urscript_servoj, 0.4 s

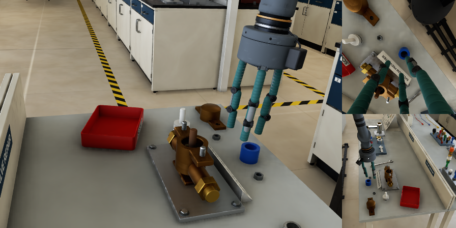R joints -22 15 31 137 -2 7 -85, 494 95 84, 11 1 -99, -99 -1 -11, 52. Torso joints 811. Camera 837 646 396, -28 -86 -42, -96 29 6
servoj([-0.3898, 0.2669, 0.5347, 2.3989, -0.0278, 0.1136, -1.4898])
rq_move(152)
set_torso([0.811])

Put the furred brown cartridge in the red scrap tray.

servoj([-0.3628, 0.2120, 0.4789, 2.1403, -0.0870, 0.3795, -1.5349])
rq_move(195)
